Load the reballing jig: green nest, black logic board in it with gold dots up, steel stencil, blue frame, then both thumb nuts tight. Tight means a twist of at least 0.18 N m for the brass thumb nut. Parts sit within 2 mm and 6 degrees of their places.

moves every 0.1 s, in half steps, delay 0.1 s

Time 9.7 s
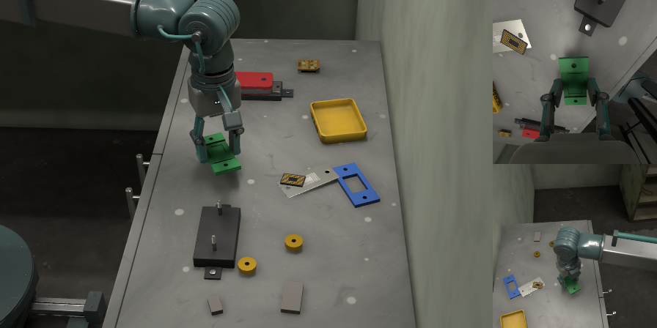C540 R483675469500600500406500466044e460618478

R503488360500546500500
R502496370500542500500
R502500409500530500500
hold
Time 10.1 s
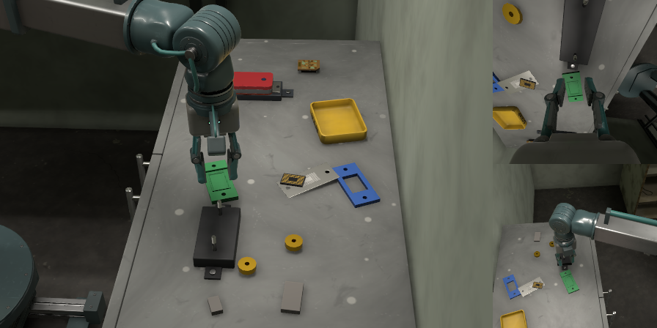C540 R483671449500600501401500488034e461615460

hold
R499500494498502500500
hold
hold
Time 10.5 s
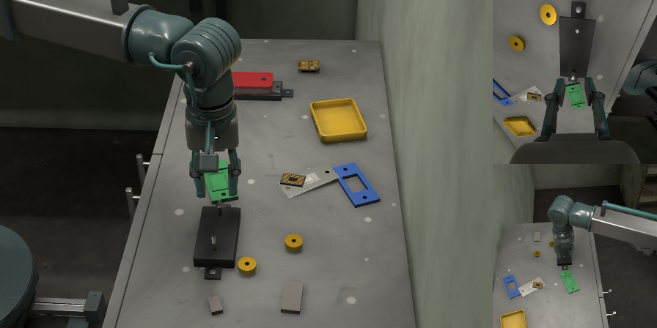C540 R483671443500600501400500495034e462615455

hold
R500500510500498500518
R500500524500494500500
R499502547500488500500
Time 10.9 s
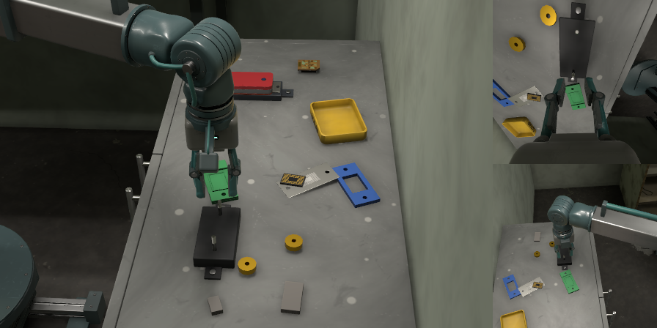C540 R483671443500600500400500495034e462615455

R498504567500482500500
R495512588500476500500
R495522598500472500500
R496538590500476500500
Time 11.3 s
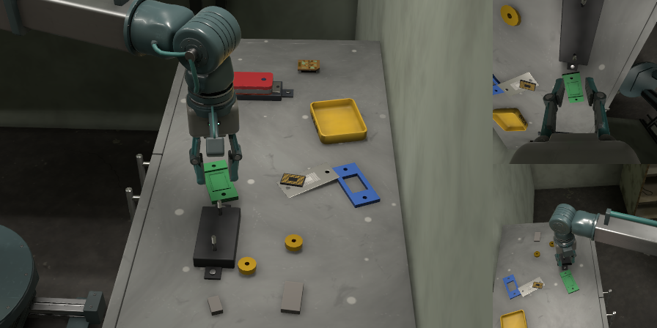C540 R483672454500600500401500486042e461615463

R497548573500480500500
R499548547
R498540527
R500526510
